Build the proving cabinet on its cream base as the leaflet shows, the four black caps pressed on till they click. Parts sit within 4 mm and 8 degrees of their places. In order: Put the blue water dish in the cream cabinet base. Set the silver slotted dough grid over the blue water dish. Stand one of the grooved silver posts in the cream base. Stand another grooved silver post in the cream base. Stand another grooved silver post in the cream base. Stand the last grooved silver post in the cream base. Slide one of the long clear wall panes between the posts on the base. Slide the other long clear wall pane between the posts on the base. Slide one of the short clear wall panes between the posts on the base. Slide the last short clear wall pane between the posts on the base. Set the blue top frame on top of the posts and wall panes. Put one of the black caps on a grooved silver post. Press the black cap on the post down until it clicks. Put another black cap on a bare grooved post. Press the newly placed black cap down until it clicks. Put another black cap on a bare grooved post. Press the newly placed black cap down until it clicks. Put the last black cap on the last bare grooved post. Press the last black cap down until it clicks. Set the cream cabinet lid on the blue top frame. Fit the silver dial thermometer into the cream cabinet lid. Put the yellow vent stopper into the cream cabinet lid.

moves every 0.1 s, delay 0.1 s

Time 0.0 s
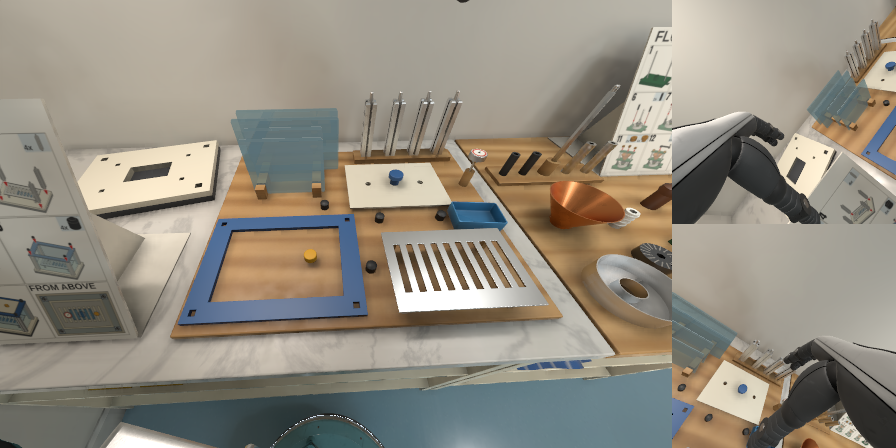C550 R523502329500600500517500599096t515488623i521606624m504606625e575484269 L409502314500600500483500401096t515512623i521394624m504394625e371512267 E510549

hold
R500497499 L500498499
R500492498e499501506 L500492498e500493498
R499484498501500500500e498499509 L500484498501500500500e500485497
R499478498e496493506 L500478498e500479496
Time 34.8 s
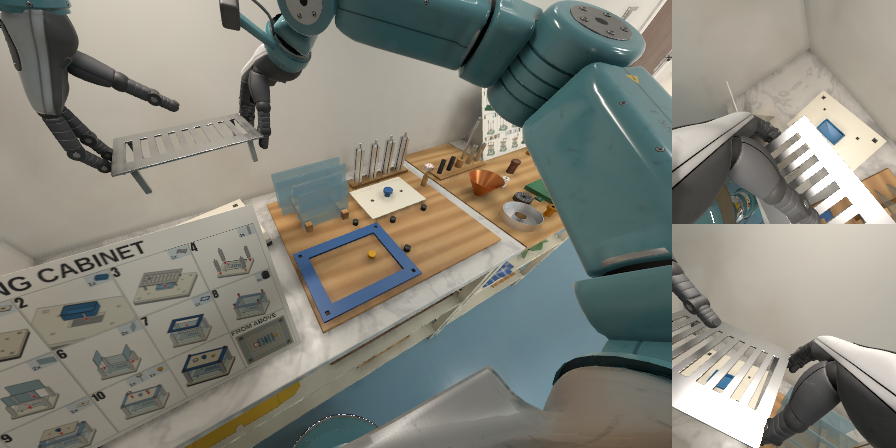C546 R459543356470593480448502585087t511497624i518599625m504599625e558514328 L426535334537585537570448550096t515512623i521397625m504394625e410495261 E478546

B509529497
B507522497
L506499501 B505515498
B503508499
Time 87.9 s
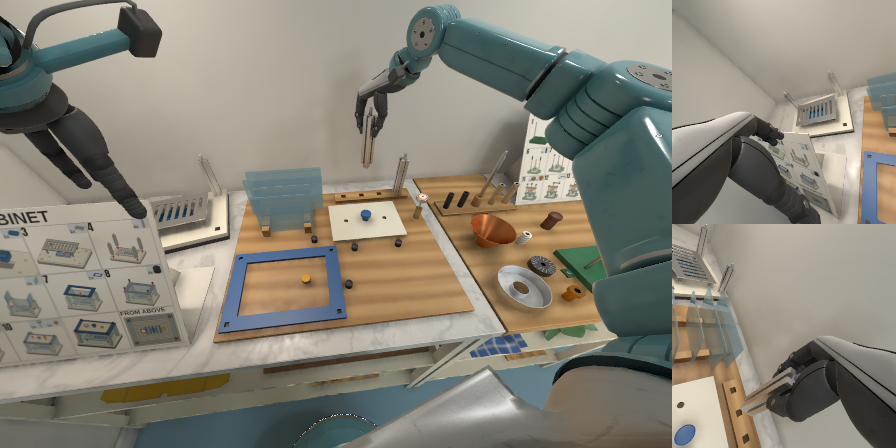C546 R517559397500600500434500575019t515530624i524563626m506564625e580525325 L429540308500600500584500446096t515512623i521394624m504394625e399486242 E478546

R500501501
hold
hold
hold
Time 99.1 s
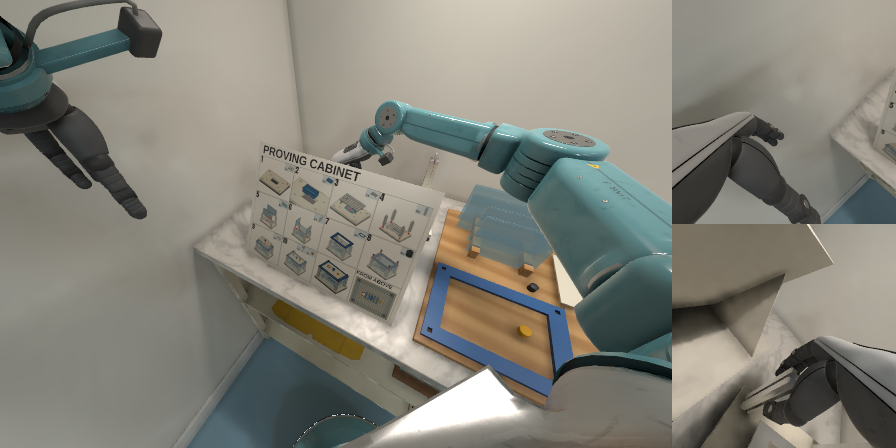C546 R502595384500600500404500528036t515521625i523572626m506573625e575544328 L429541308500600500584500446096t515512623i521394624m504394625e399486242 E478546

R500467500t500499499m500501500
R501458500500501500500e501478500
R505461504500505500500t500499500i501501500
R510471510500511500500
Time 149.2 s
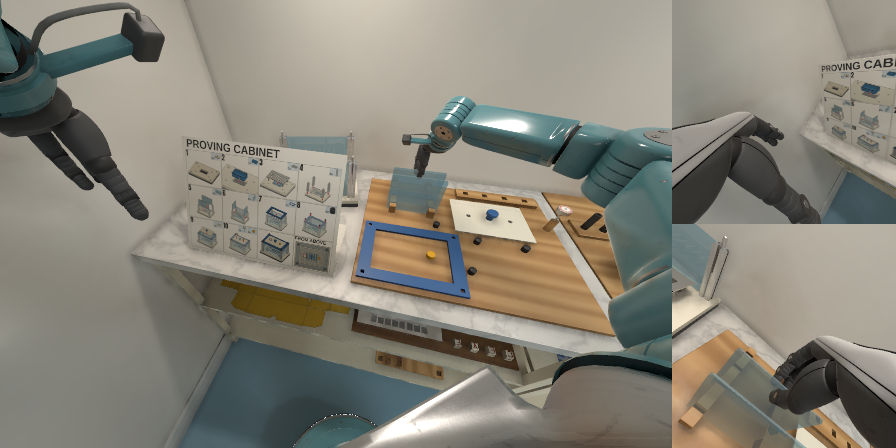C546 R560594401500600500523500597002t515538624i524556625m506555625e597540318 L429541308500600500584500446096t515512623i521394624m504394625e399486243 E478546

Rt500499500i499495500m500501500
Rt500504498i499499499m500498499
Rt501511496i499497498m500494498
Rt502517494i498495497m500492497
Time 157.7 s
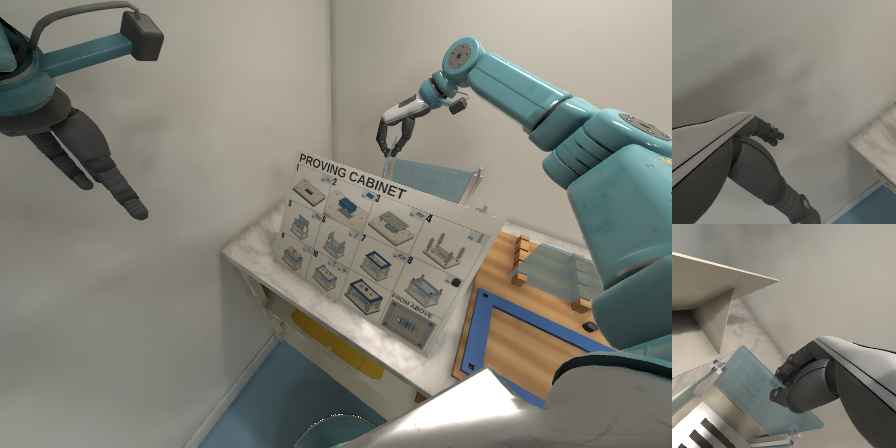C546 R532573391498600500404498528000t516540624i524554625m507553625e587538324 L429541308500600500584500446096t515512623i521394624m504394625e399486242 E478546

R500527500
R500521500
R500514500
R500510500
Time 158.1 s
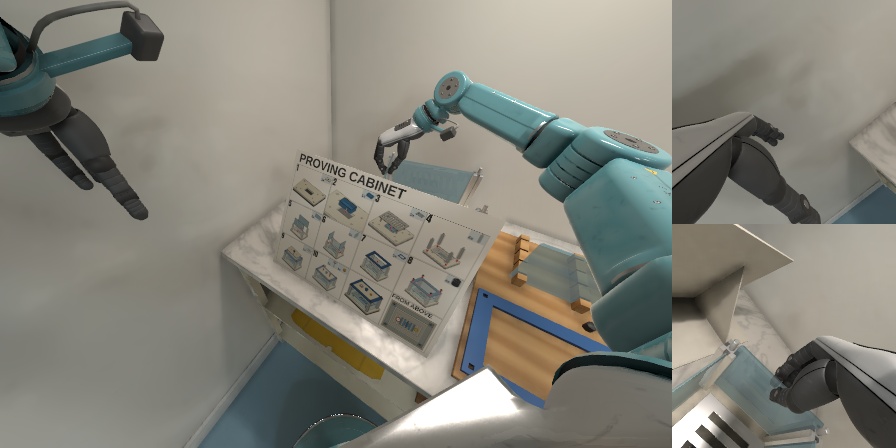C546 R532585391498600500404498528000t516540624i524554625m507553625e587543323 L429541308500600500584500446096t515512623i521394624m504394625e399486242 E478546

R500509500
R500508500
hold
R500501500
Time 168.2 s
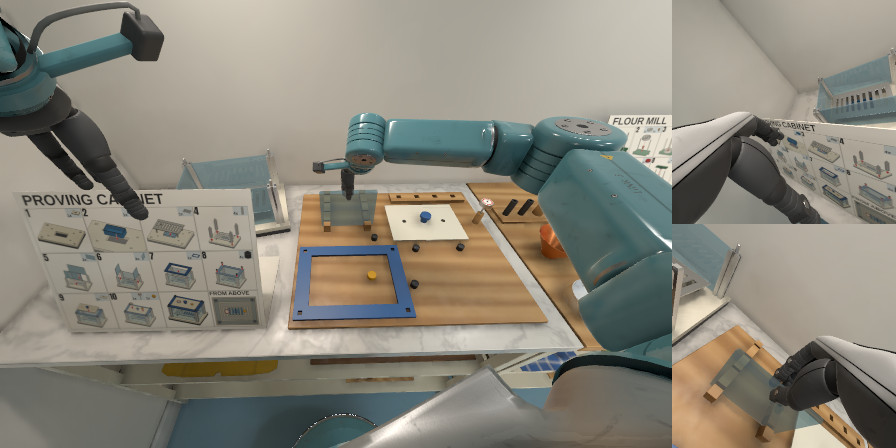C546 R505591373500600500497500600000t516540625i525553626m507554625e576540328 L429541308500600500584500446096t515512623i521394624m504394625e399486242 E478546

R510457503500490500500t502518493
R515462505500485500500
R517471506499482500500
R519476506499481500500
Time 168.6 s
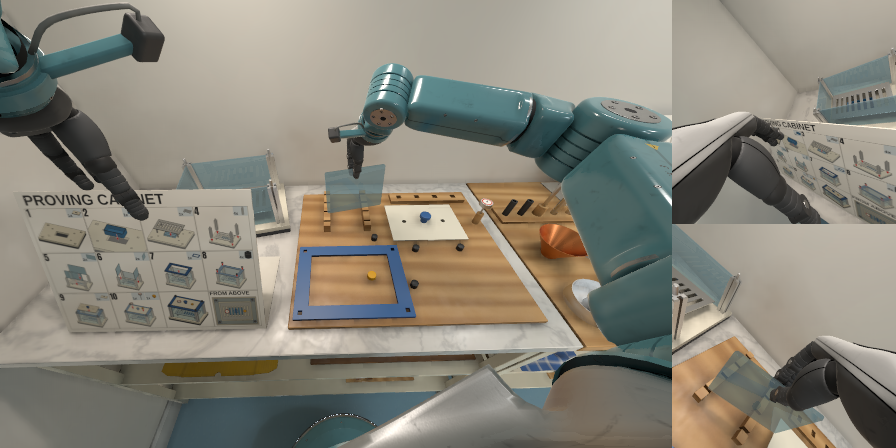C546 R509575375500600500480500598000t515540625i524553626m507554625e582534326 L429541308500600500584500446096t515512623i521394624m504394625e399486243 E478546

R519478506500481500500
R519478505500481500500
R519478505500481500500
R519478506500480500500
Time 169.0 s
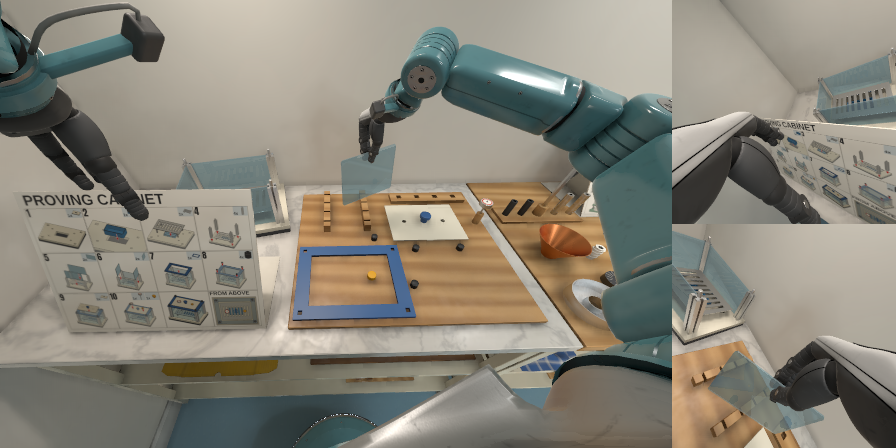C546 R517565377500600500454500589000t515540625i523553626m507554625e590532322 L429541308500600500584500446096t515512623i521394624m504394625e399486243 E478546

R519479506500480500500
R519479506500481500500e508494494
R519479506500481500500
R519479506500481500500
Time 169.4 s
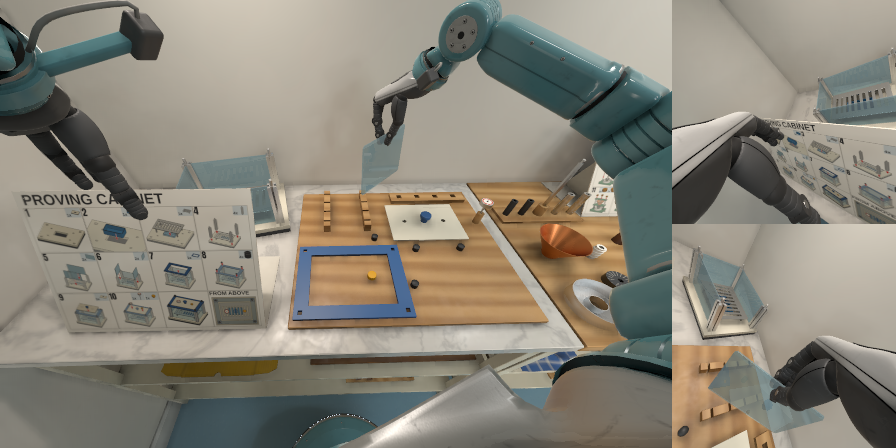C546 R525556380500600500430500572000t515540625i523553626m507554625e595530319 L429541308500600500584500446096t515512623i521394624m504394625e399485242 E478546

R518480506500482500500t503517494i498488495
R515482505500484500500
R512485504500486500500
R509489503500489499500
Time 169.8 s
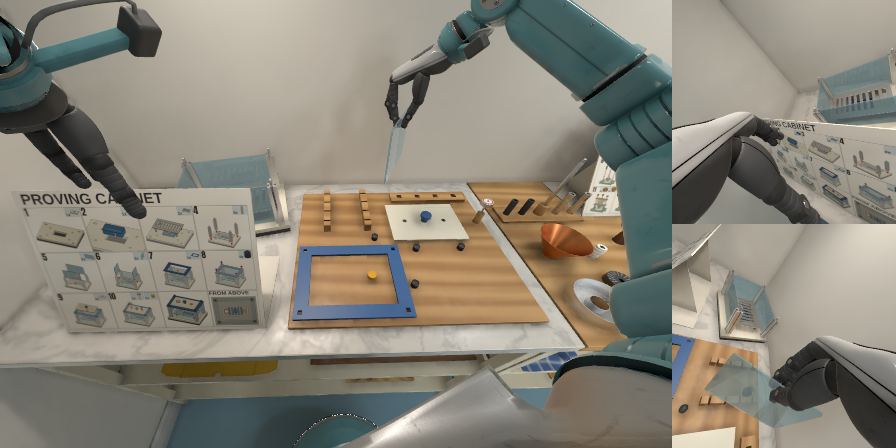C546 R533547382499600499415499552000t515539625i525552626m507555625e594528319 L429540308500600500584500446096t515512623i521394624m504394625e399486242 E478546

R508492502501492499500
R504495501
R501498500500499500500t504518493i496490496
hold
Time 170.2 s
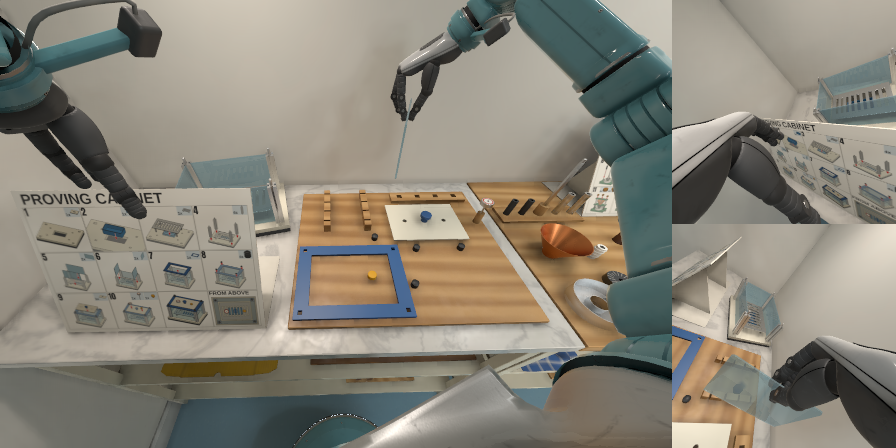C546 R535544383500600500410500544000t515539625i525551626m507555625e592527320 L429540308500600500584500446096t515512623i521394624m504394625e399486242 E478546

hold
hold
hold
hold
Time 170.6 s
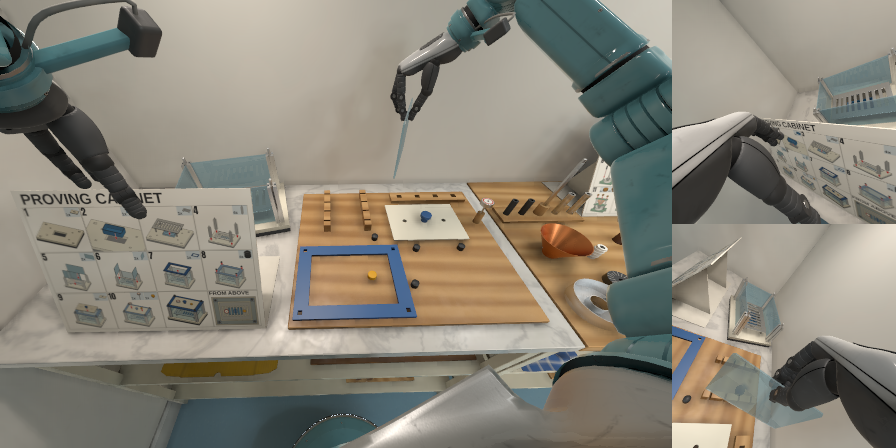C546 R535544383500600500410500544000t515540625i524552626m507555625e592527320 L429540308500600500584500446096t515512623i521394624m504394625e399485242 E478546

R500500501
hold
R500500500
hold
B501501501
R500500500t505518493 B505506510
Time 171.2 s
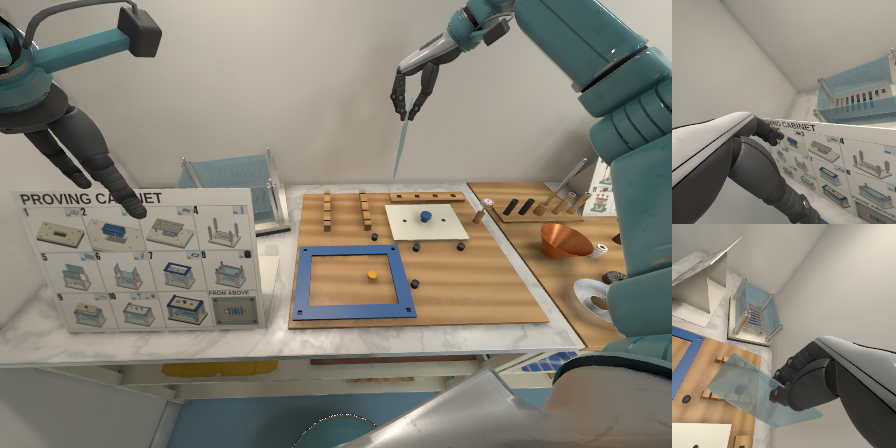C546 R535545383500600500410500544000t515540625i524552626m507555625e591527320 L429540308500600500584500446096t515512623i521394624m504394625e399485242 E478546

B512515525
B520526541
B526535554
B530540562
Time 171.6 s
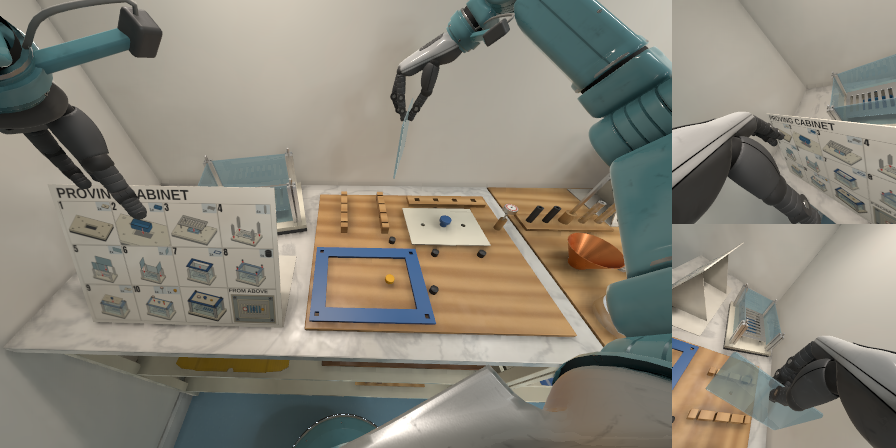C546 R535545383499600500410499544000t516540625i524552626m507555625e591527320 L429540308499600500584501446096t515512623i521394624m504394625e398485242 E478546

B530541564
B528538560
Rt505518494i496488495m498494497 B524532551
B518523538
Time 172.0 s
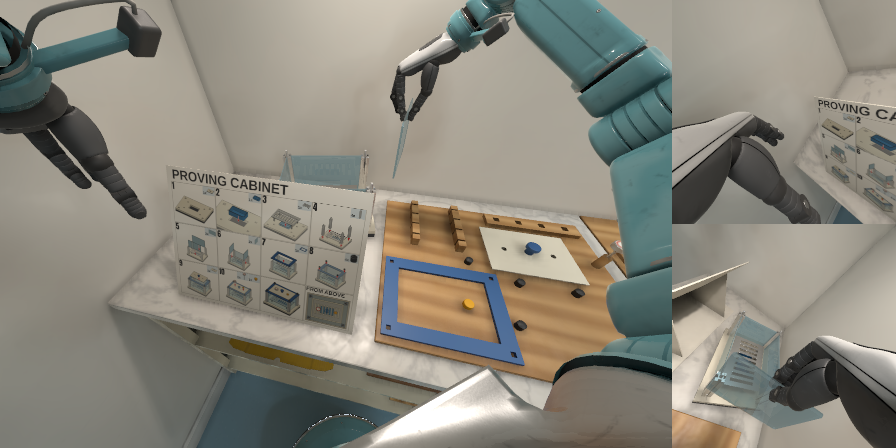C546 R535545383500600500410500543000t516540625i524552626m507555625e592527320 L429541308500600500584500446096t515512623i521394624m504394625e400485242 E478546

B510513521
hold
hold
hold
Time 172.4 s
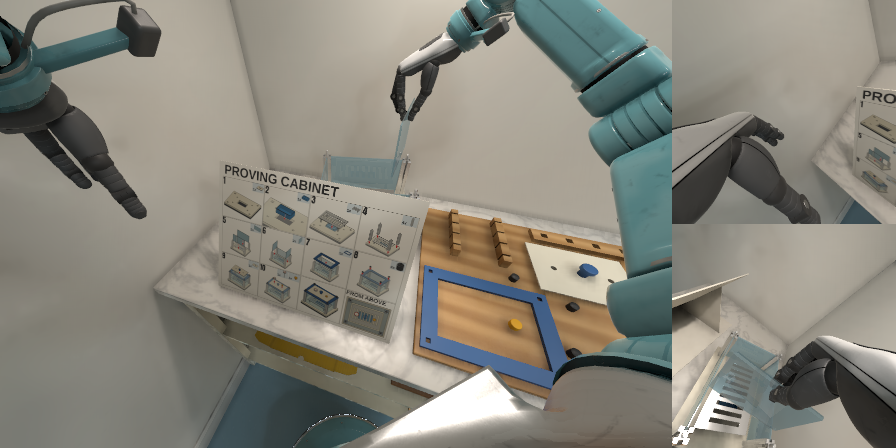C546 R535545383500600500410500544000t516540625i523553626m505555625e592527320 L430541308500600500584500446096t515512623i521394624m504394625e400486242 E478546

hold
hold
hold
hold
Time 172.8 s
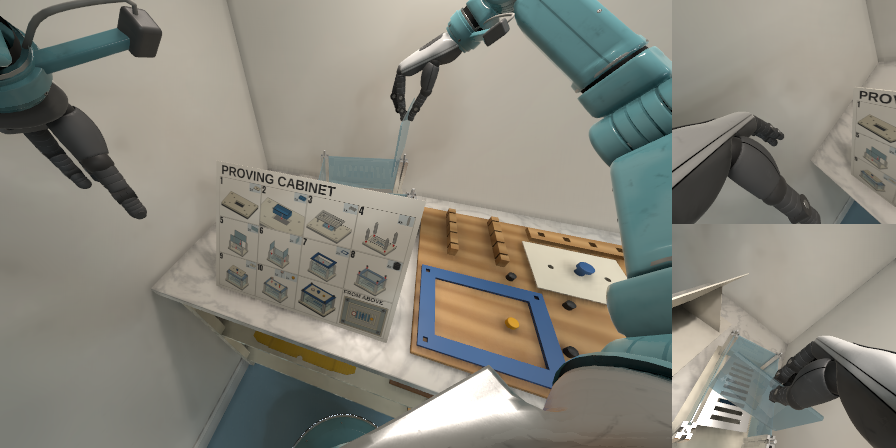C546 R535545383500600500410500544000t516540625i523553626m505555625e592527320 L429541308500600500584500446096t515512623i521394624m504394625e399485242 E478546

Rm500495498
hold
hold
R504499501500496500500
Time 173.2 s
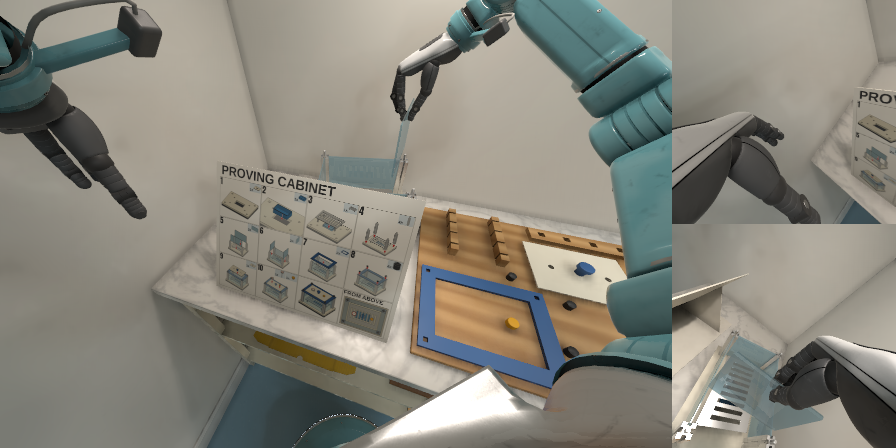C546 R535545383500600500410500544000t516540625i523553626m506555625e592527320 L429540308500600500584500446096t515512623i521394624m504394625e399485242 E478546

R508499502500492500500
R511498504500488500500
R514498505500485500500
R515500505500483499500
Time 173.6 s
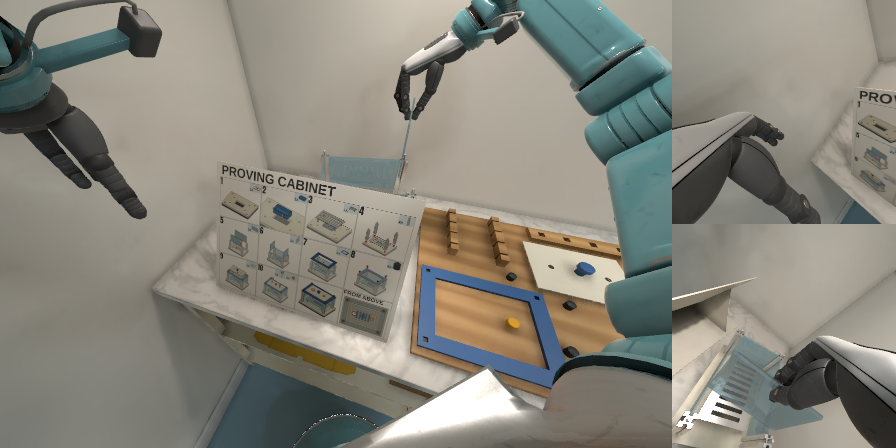C546 R538544384500600500406500534000t516540625i523553626m506555625e590526321 L429540308500600500584500446096t515512623i521394624m504394625e399485242 E478546

R515504505500484499500
R511512504500488500500
R507520502500492500500
R504521501
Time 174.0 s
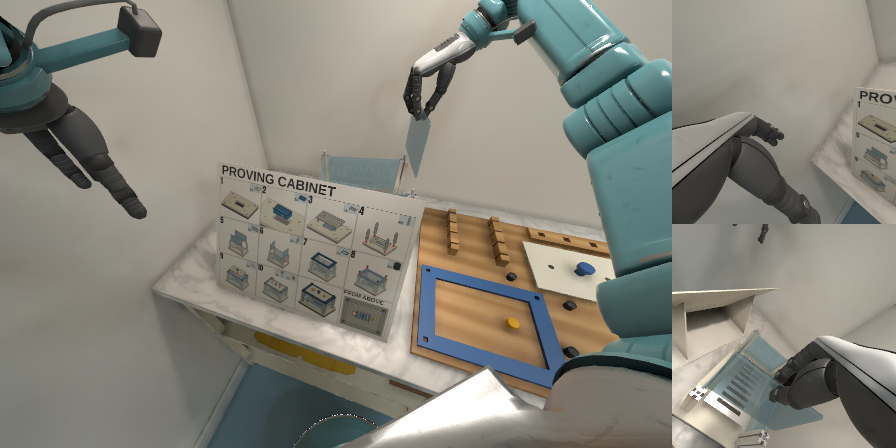C546 R544546386500600500401500512000t516540625i523553626m506555625e584526324 L429540308500600500584500446096t515512623i521394624m504394625e399486242 E478546

R502518501t504517494i497487495
R500510500
hold
hold
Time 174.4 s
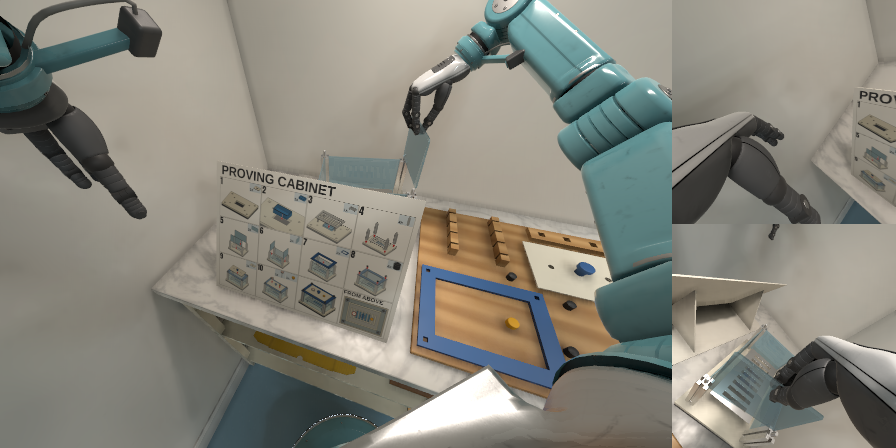C546 R545554386500600500400500509000t515540625i523553626m506555625e586530324 L429540308500600500584500446096t515512623i521394624m504394625e399486242 E478546

R500500500500499500500
hold
hold
R501500499499505502500
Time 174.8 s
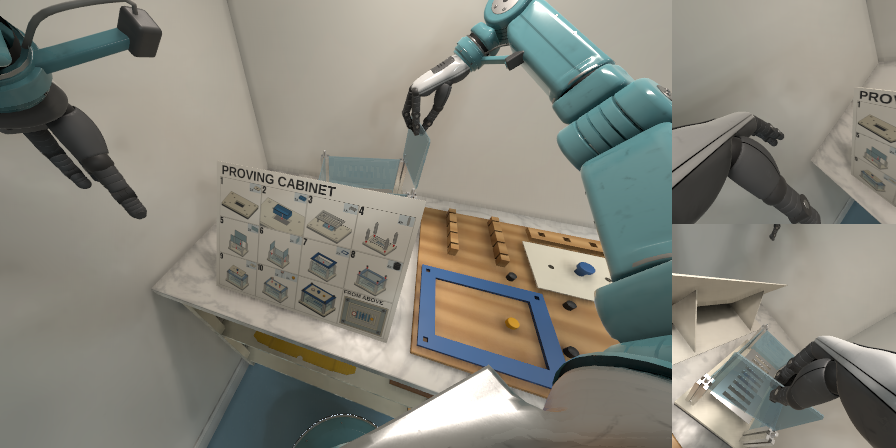C546 R545554386500600500400500508000t515540625i523553626m506555625e586530324 L429540308500600500584500446096t515512623i521394624m504394625e399485242 E478546

R501500498498509503500
R502502499498507502500
R500502500499503501500
R500502500
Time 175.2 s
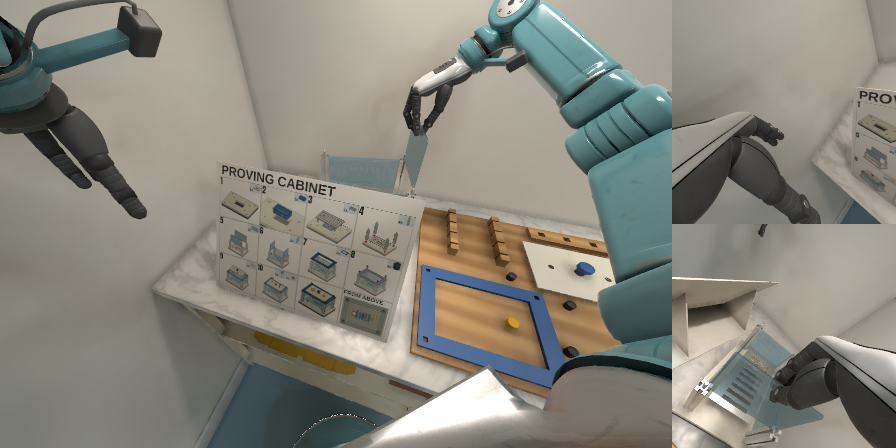C546 R545554386497600498401498517000t515540625i523553626m506555625e588531322 L429540308500600500584500446096t515512623i521394624m504394625e399486242 E478546

hold
hold
hold
R499500500501500500500
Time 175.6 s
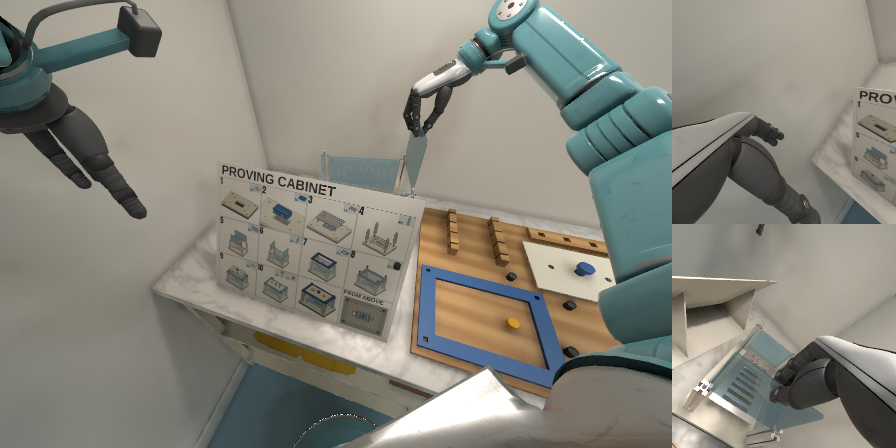C546 R545555386497600498402497517000t515540625i523553626m506555625e589531322 L429540308500600500584500446096t515512623i521394624m504394625e399486242 E478546

R499501500
R500502500
R500503500
R500505500
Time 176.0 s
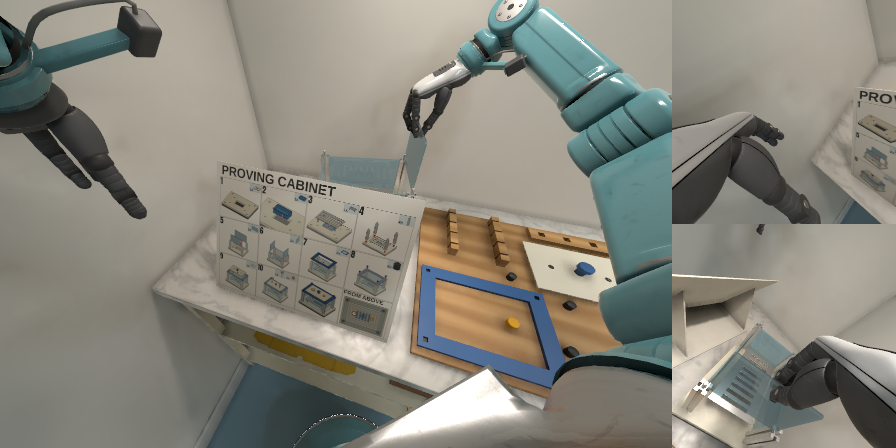C546 R545555386497600499402497517000t515540625i523553626m506555625e590532322 L429540308500600500584500446096t515512623i521394624m504394625e399486242 E478546

R500507500
R500509500
R500509500
hold
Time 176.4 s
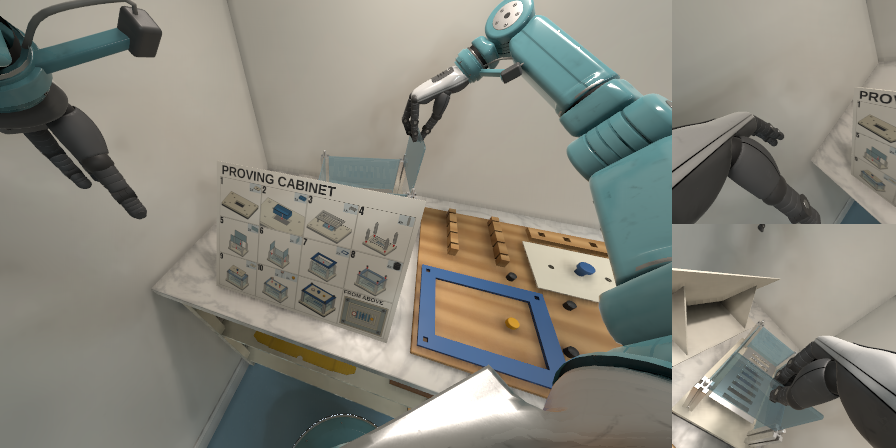C546 R545558386497600499402497517000t515540625i523553626m506555625e590533322 L429540308500600500584500446096t515512623i521394624m504394625e399485242 E478546

R500501500
hold
hold
R500491500e499494499
R500483500e497488500
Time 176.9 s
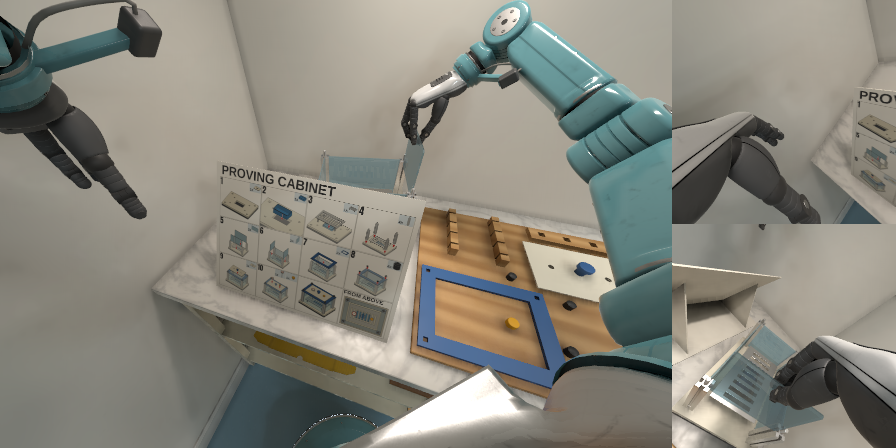C546 R545560386497600499402497517000t515540625i523553626m506555625e591534322 L429540308500600500584500446096t515512623i521394624m504394625e399486242 E478546

R500482500e496490500
R500487500
R500493500
hold
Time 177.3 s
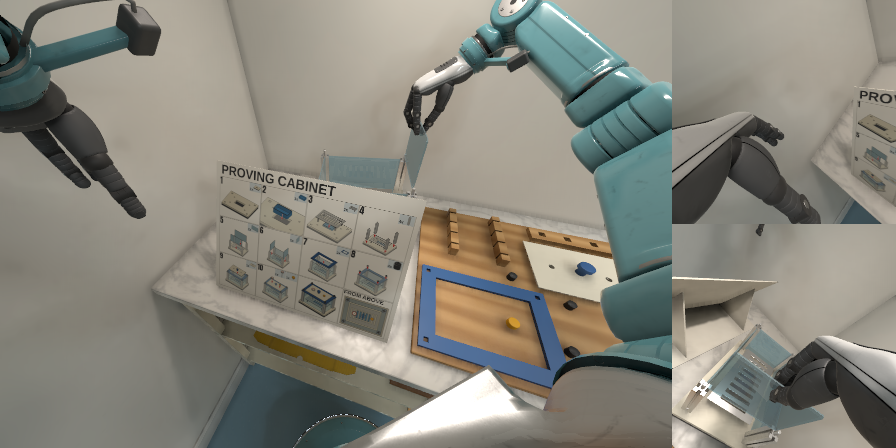C546 R545553386497600499402497517000t515540625i523553626m506555625e589530322 L429540308500600500584500446096t515512623i521394624m504394625e399485242 E478546

hold
hold
R500503499504500499500
R499505498507500498500
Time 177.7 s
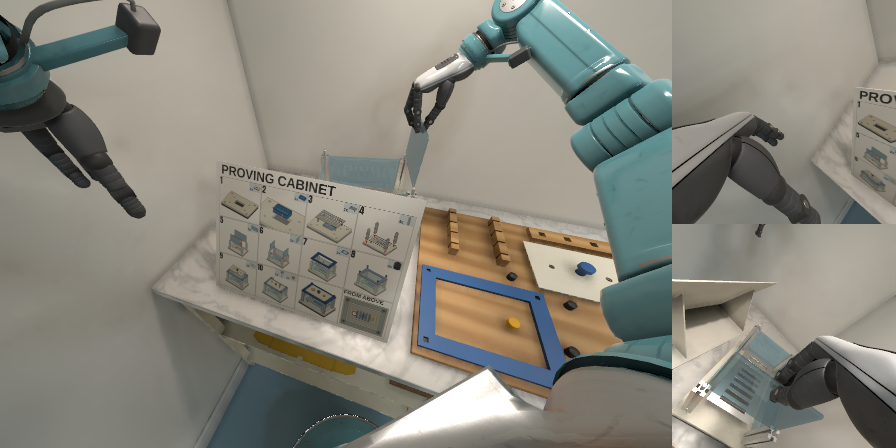C546 R545552386497600499402497517000t515540625i523553626m506555625e589529322 L429540308500600500584500446096t515512623i521394624m504394625e399485242 E478546

R500505498505500499500
R500503499
hold
hold
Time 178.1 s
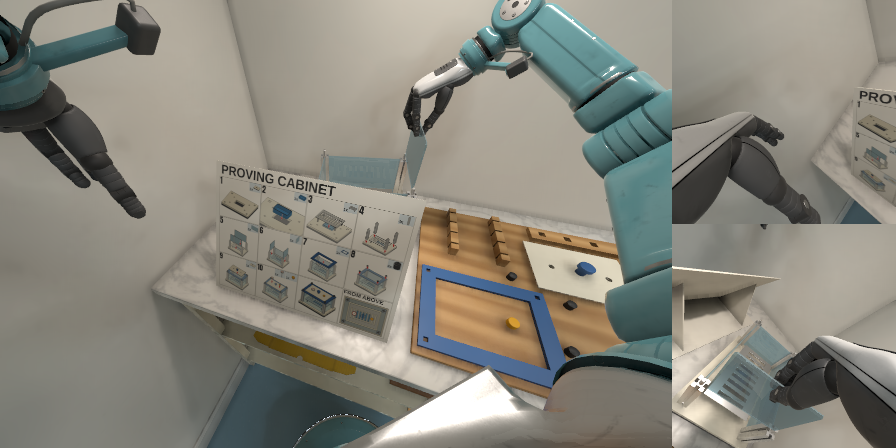C546 R545554385498600505402497517000t515540625i523553626m506555625e593531320 L429540308500600500584500446096t515512623i521394624m504394625e399485242 E478546

R500500500
hold
hold
R500501501498500501500
R501501501495501502500
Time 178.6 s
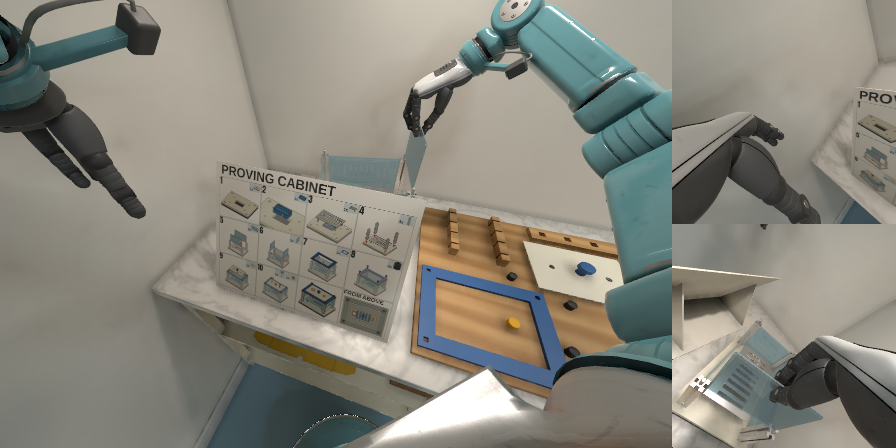C546 R545555385498600505402497517000t515540625i523553626m506555625e593531320 L429540308500600500584500446096t515512623i521394624m504394625e399485242 E478546

R501502501
R500503501t504516494i498487495m500495498
R500505500
R500507500
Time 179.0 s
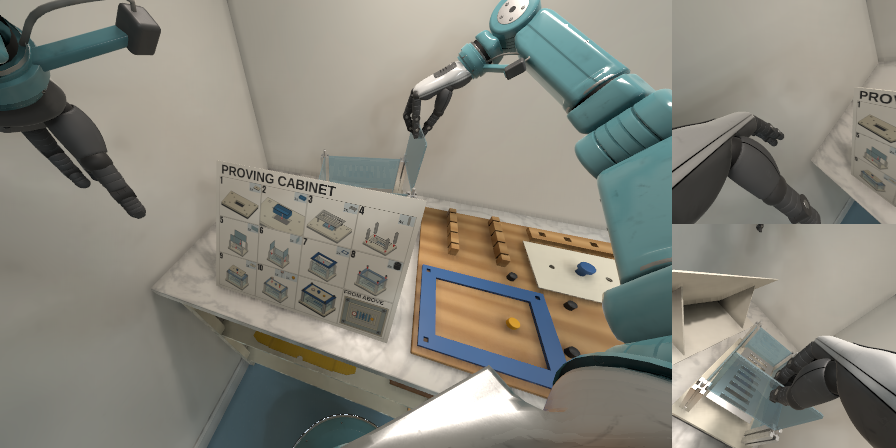C546 R545556386496600501402496518000t515540625i524552626m506555626e591532321 L429540308500600500584500446096t515512623i521394624m504394625e399485242 E478546

R500509500
R500509500
R500506500
hold
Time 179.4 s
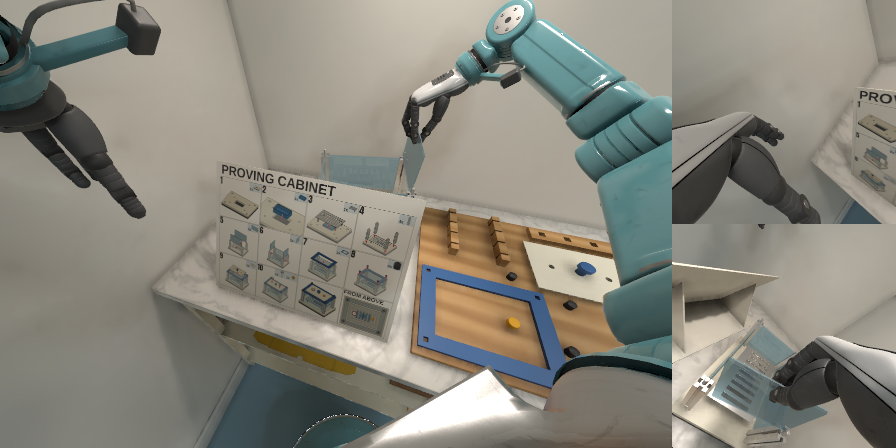C546 R545559386496600501402496518000t515540625i524552626m506555625e592533321 L429540308500600500584500446096t515512623i521394624m504394625e399485242 E478546

hold
R501494501
R501485501
R500483501
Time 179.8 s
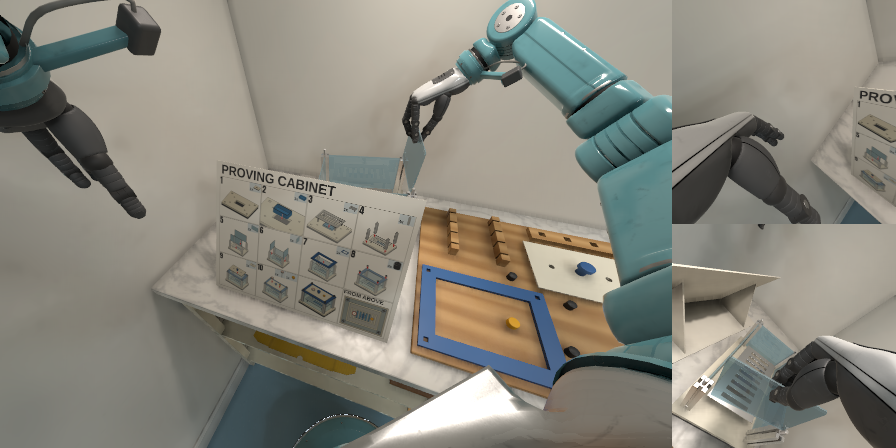C546 R545557386497600501402496518000t515540625i524552626m506555626e592533320 L429540308500600500584500446096t515512623i521394624m504394625e399485242 E478546

R499487500
R500492499
hold
hold
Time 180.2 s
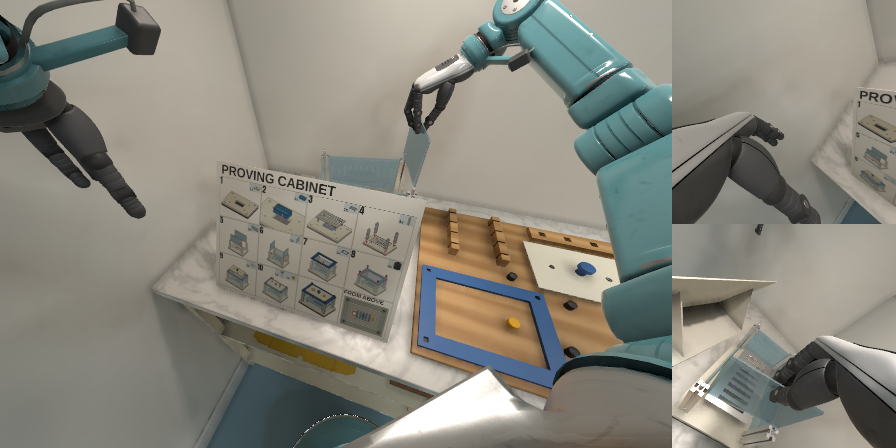C546 R545553386497600501402496518000t515540625i524552626m506556626e590531321 L429540308500600500584500446096t515512623i521394624m504394625e399485242 E478546

R500500500
hold
hold
R500502501497502500500
R500505503494505499500
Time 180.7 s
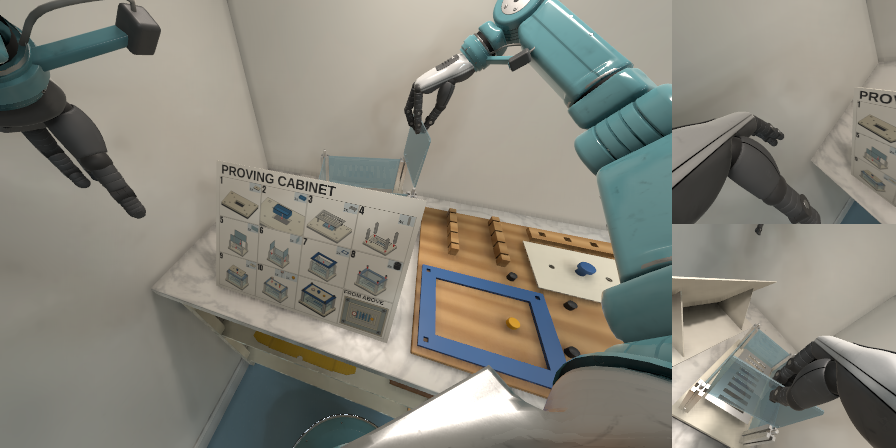C546 R545553386497600501402496519000t515540625i524552626m506556626e591531321 L429540308500600500584500446096t515512623i521394624m504394625e399485242 E478546

R499505502495505499500
R499504501
hold
hold
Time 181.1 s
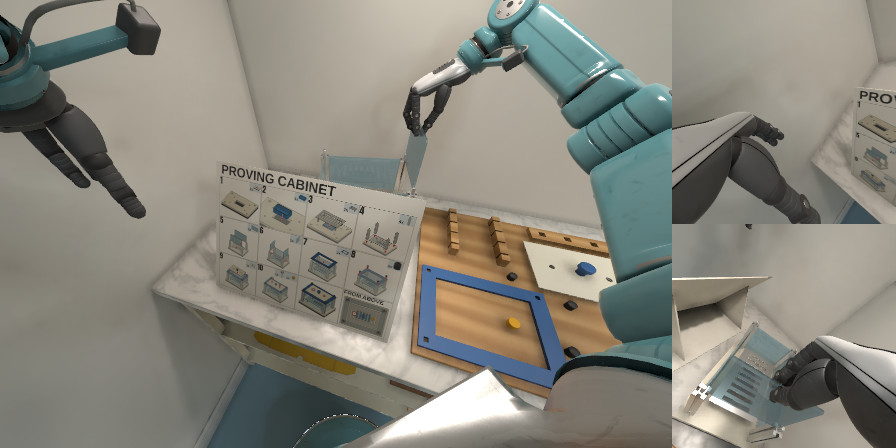C546 R545555386497600495403499524000t515540625i524552626m506556626e589531322 L429540308500600500584500446096t515512623i521394624m504394625e399485242 E478546

hold
R500500500
R500501499501501501500
R500502499
R501503500
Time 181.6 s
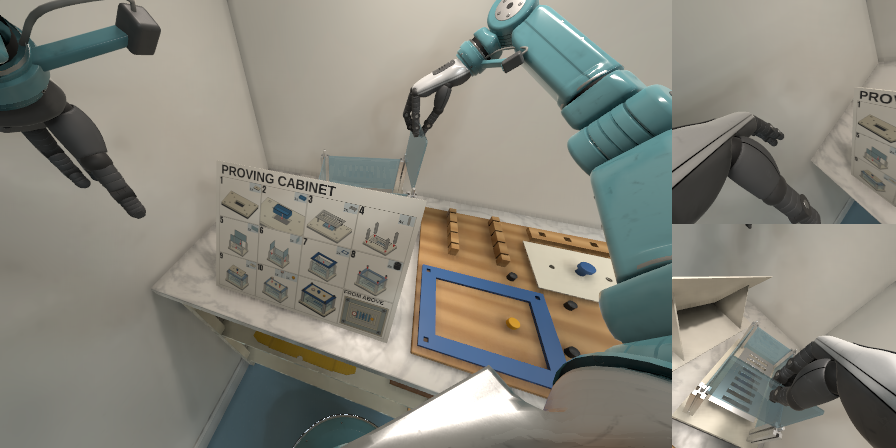C546 R545555386497600496403498524000t515540625i524552626m506556626e590531322 L429540308500600500584500446096t515512623i521394624m504394625e399485242 E478546

R500505500
R500507500
R500508500
R500509500
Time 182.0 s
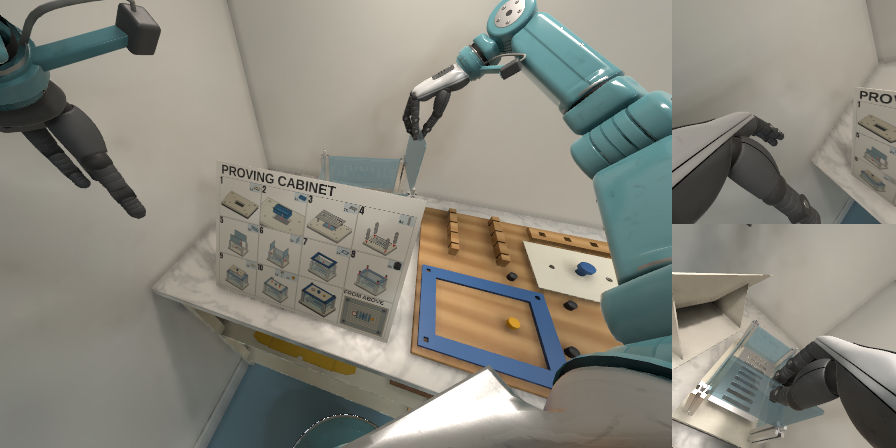C546 R545557386496600496403497525000t515540625i524552626m506556626e591532321 L429540308500600500584500446096t515512623i521394624m504394625e399485242 E478546

R500506500
hold
hold
R500491500
